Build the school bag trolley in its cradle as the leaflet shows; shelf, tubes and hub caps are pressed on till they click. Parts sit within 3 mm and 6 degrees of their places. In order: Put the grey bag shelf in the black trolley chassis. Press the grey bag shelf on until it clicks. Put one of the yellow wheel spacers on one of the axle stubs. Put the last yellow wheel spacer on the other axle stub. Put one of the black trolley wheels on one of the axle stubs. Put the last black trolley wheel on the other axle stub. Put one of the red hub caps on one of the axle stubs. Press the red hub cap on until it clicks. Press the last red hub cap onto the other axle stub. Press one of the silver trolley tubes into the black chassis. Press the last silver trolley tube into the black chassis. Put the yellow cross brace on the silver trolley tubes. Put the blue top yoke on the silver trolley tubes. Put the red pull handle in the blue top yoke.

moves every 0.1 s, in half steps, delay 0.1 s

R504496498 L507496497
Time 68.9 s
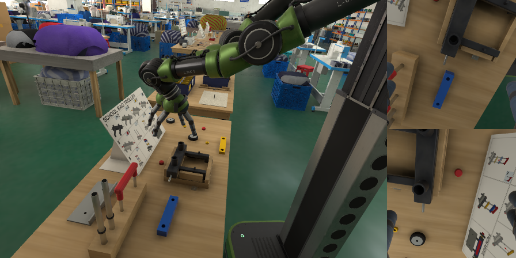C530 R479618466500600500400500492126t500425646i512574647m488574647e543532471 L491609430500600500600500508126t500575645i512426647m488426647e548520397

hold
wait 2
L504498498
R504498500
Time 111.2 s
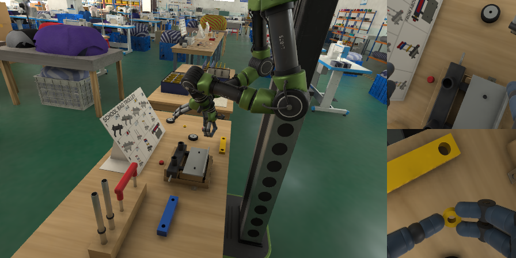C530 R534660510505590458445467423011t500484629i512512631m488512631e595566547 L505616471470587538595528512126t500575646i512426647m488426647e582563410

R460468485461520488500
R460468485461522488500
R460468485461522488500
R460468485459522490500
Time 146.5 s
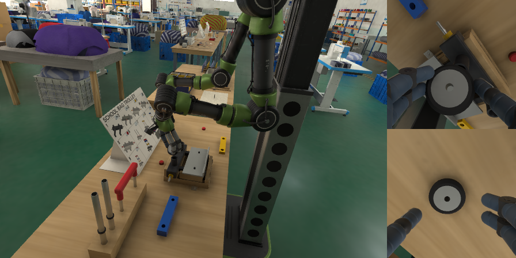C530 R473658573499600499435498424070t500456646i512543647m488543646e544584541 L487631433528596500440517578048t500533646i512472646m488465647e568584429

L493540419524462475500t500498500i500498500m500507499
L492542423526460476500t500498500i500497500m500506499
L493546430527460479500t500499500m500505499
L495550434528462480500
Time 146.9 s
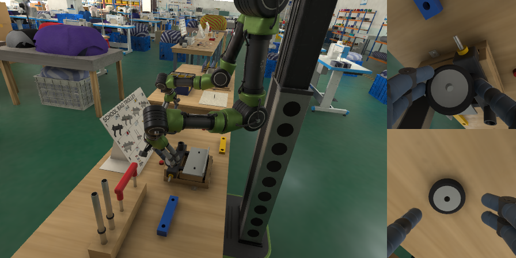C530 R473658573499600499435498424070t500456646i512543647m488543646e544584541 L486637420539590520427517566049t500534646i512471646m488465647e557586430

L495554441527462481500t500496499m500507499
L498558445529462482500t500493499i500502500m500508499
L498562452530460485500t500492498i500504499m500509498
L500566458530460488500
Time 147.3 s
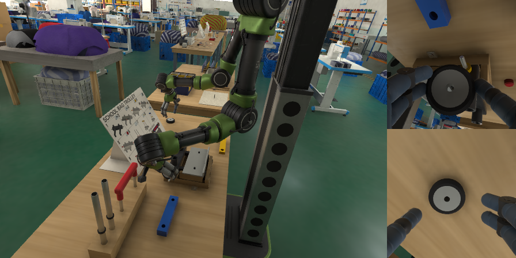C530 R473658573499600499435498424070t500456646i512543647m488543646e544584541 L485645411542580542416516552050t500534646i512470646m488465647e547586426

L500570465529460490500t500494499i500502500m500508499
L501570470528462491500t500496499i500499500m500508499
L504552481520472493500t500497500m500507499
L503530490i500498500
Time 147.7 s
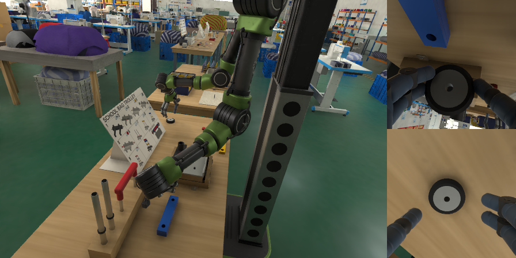C530 R473658573499600499435498424070t500456646i512543647m488543646e545584541 L485656405535568564408515535047t500533645i512473646m488464647e540586419

hold
Lt500495499i500500501m500509499
Lt500494499i500501500
Lm500509499
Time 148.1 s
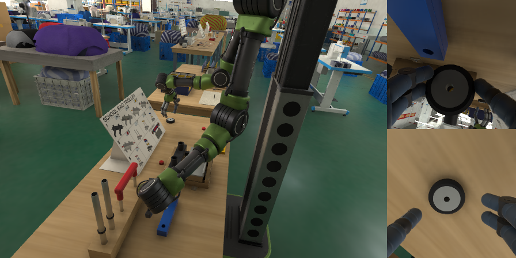C530 R473658573499600499435498424070t500456646i512543647m488543646e545584541 L485660404532564570406515530049t500534645i512471646m488465647e538585417

L502498504m500508499
L504500512502498501500t500495499m500507499
L505500524t500496499i500499500
L507502532504498500500
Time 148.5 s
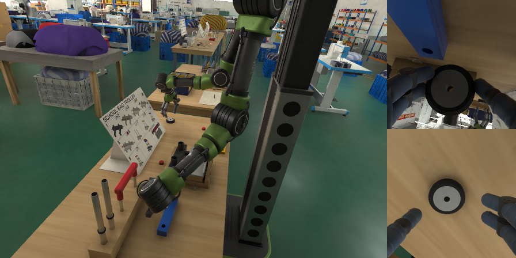C530 R473658573499600499435498424070t500456646i512543647m488543646e544584541 L485660405531564570405514529048t500534645i512472646m488465647e539586417

L506502534504498500500t500496500
L506500529t500495500m500509499
L505500524t500494499i500501500
L505500519
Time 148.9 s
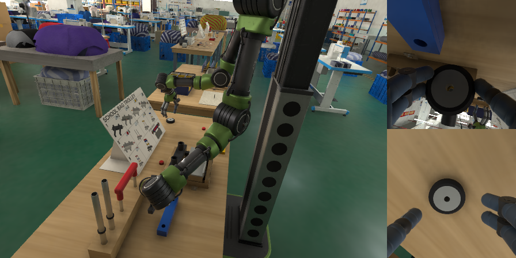C530 R473658573499600499435498424070t500456646i512543647m488543646e544584541 L485660410531563571405514529049t500534646i512471646m488465647e541586420

L504500516t500494499m500508499
L505498515t500495499m500507499
L503498514t500496500i500499500
Lt500497500
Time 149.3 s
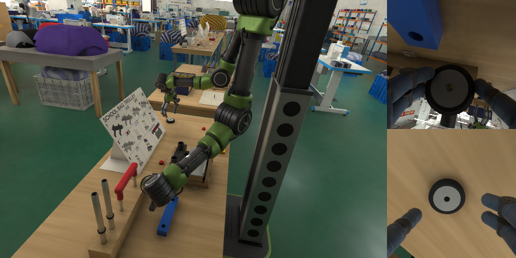C530 R473658573499600499435498424070t500456646i512543647m488543646e544584541 L486660413531563571405514529048t500533645i512472646m488465647e542586421

Lm500507499
hold
Lt500496499m500508499
hold
Lt500495499
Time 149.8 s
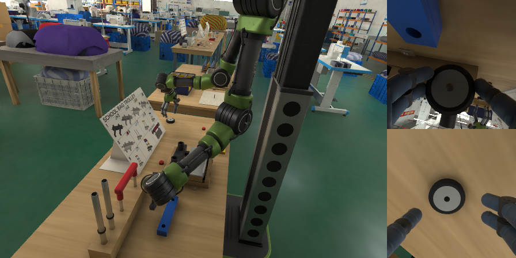C530 R473658573499600499435498424070t500456646i512543647m488543646e544584541 L486660413531563571405514529049t500534646i512471646m488465647e543586422

L503498502
L504498509501502498500t500494499i500501500m500508499
L503498518500504500500
L505498524
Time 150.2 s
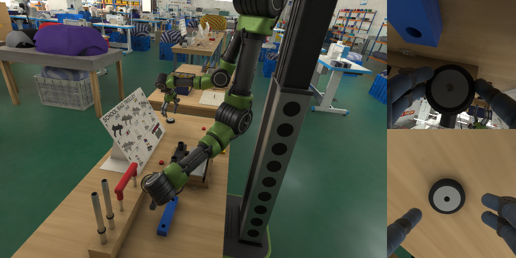C530 R473658573499600499435498424070t500456646i512543647m488543646e544584541 L486660414531563571405514529049t500534645i512471646m488465647e543586422

L505498526
L506498525
L505498519
L503498514t500496500i500499500m500507499
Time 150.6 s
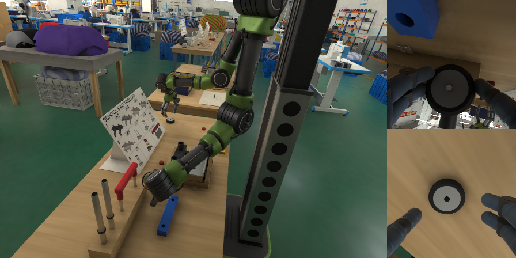C530 R473658573499600499435498424070t500456646i512543647m488543646e544584541 L487660417532563571406514530048t500534645i512472646m488465647e545586424

hold
hold
hold
hold
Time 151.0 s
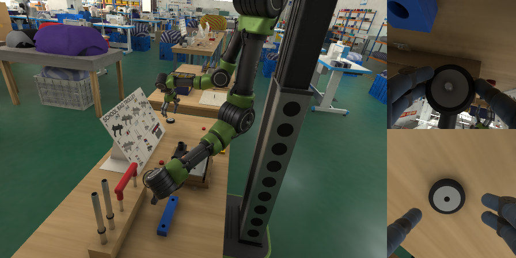C530 R473658573499600499435498424070t500456646i512543647m488543646e544584541 L487660419532563571406514530049t500534646i512471646m488465647e546586425

hold
L503498502m500506499
Lt500496499
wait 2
Lm500508499
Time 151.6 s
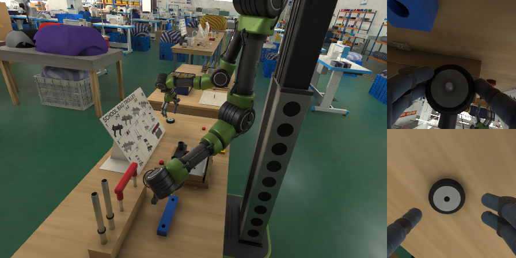C530 R473658573499600499435498424070t500456646i512543647m488543646e544584541 L487660419532563571406514530049t500534645i512471646m488465647e546586425

hold
Lt500495499i500501500m500509498
hold
L502500501t500496499m500507499
R505500503 Lt500499500m500502500
R507500504500498500500 L501498498t500501500i500499500m500499500
R508500507 Lt500502500i500497500m500497500
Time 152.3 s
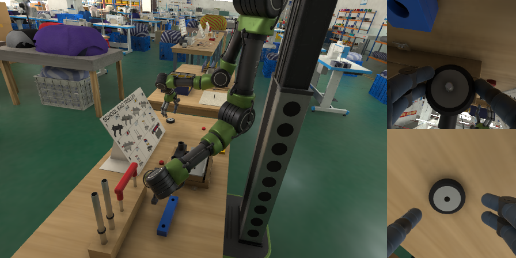C530 R473658573499600499435498424070t500456646i512543647m488543646e545584541 L487660419532563571406514530049t500534645i512472646m488465647e546586425

R508498507500500500500 L500496496t500503500i500495500m500496500
R506498506500502500500 L497492486t500504500i500494500m500496500
L494488475t500507500i500489500m500494500
L489482461i500490501m500497500
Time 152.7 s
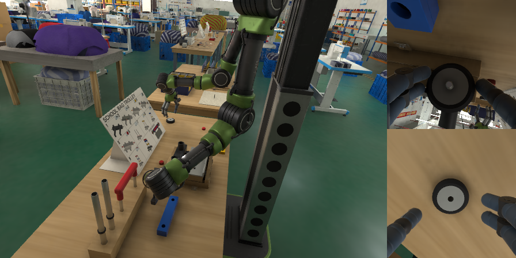C530 R474658574499600499435498424070t500456646i512543647m488543646e545584541 L487659418532563571406514530057t500538645i512467646m488461647e546586425

L489478449500502500500
L498470445491506507500
L514464450483512513500
L533454464477518519500
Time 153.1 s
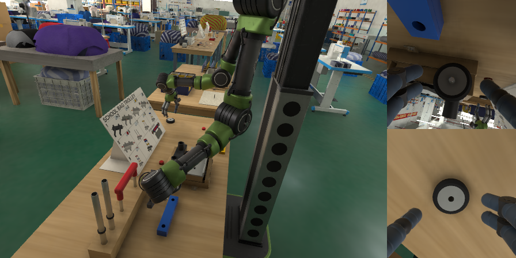C530 R474658574499600499435498424070t500456646i512543647m488543646e545584541 L485656410532565569406513531067t500543645i512459647m488458647e542586421

L546444481478520522500
L547440500484520519500
L541442513492518514500
L526460515
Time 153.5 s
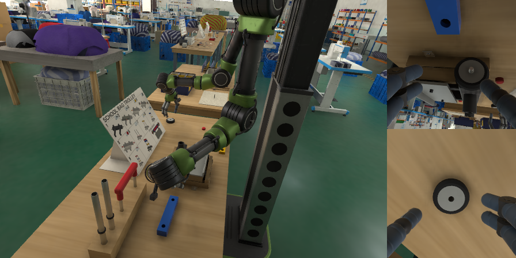C530 R474658574499600499435498424070t500456646i512543647m488543646e545584541 L491648407531575558408507540067t500543645i512458647m488458647e549586427

hold
L505490503
hold
hold
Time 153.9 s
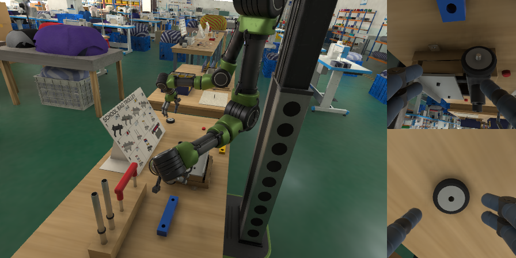C530 R474658574499600499435498424070t500456646i512543647m488543646e545584541 L493644409531576556410505543067t500543645i512458647m488458647e552586430

hold
hold
L502500501
R502500501
R503500502
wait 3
R502518501
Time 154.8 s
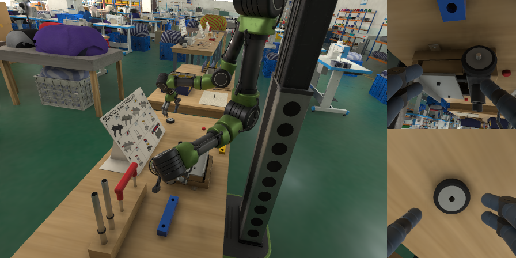C530 R474658575499600499435498424070t500456646i512543647m488543646e545584541 L494644409531576557410505543067t500543645i512458647m488458647e552586430

R503538499
R501552498
R501556498
R500550500
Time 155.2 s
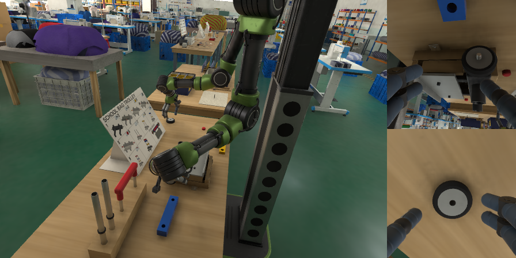C530 R474663575499600499435498424070t500456646i512543647m488543646e544584541 L494644409531576557410505543067t500543645i512458647m488458647e552586430

R503540499
R503524499
hold
hold
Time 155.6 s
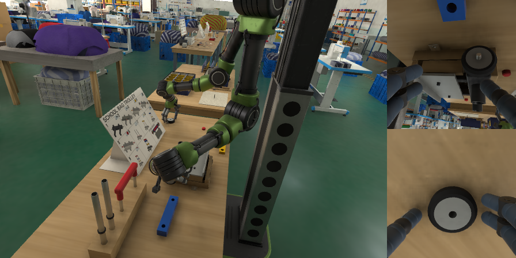C530 R474670574499600499435498424070t500456646i512543647m488543646e542583542 L493644409531576557410505543067t500543645i512458647m488458647e552586430

hold
R500500500
hold
hold
Rt500504500i500496500m500496500
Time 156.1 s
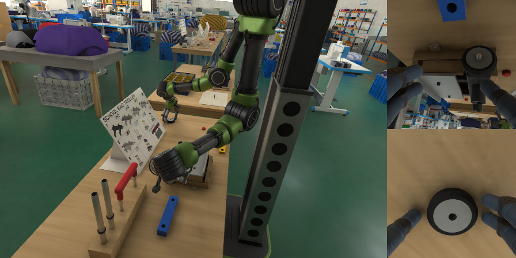C530 R474670574499600499435498424070t500456646i512543647m488543646e541583542 L494644409531576557410505543067t500543645i512458647m488458647e552586430

Rt500505500i500495500m500495500
Ri500495500m500495500
Rt500505500i500495500m500495500
Rt500505500i500495500m500495500
Rt500505500i500495500m500495500
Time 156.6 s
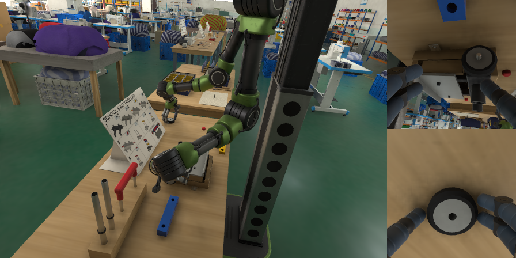C530 R474670574499600499435498424059t500461646i512537647m488537647e541583542 L494644409531576557410505543067t500543645i512458647m488458647e552586430

Rt500505500i500495500m500495500
Rt500505500i500495500m500495500
Rt500501500i500499500m500499500
Rt500511498i500493499m500493499
Rt500521494i500485496m500485496
Rt500529490i500478494m500479494
R502496501t500527491m500478494 L501496505499502502500
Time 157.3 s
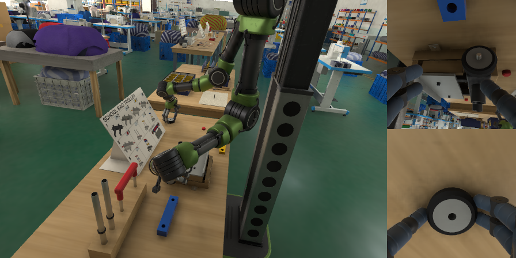C530 R474670574499600499435498424050t500466645i512533647m488533647e541583542 L494644409531576557410505543067t500543645i512458647m488458647e552586430

R502486501i500477494m500477494 L494488529497510505500
R503474499 L487476557496520511500
R507460492495502501500 L480468584494528518500
R513454482486506501500 L478462596494532522500
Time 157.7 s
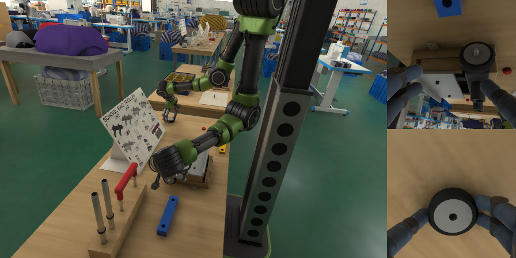C530 R474669574499600499435498424049t500467645i512533646m488533646e542583542 L493643412532578554412504547067t500543645i512458647m488458647e553586431

R522456467473510502500 L478462603495534525500
R531462451461512503500 L480464604494536526500
R537468438454514503500 L485468603495536527500
R539474430451514504500 L488470602495534527500
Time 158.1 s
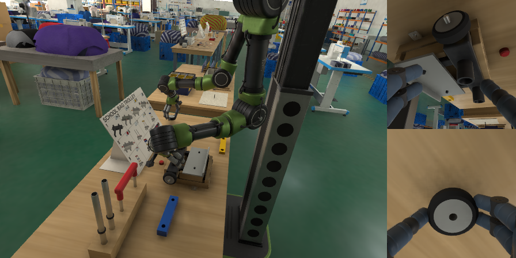C530 R477662570497599488432489427049t500467645i512533646m488533646e547584541 L489637427532584545422496562067t500543645i512458647m488458647e560585433

R541480427450514503500 L492474600497534528500
R544484422448514502500 L492476600496534530500
R544488419448514502500 L496480597496534530500
R545490417448512502500 L498482597498532531500
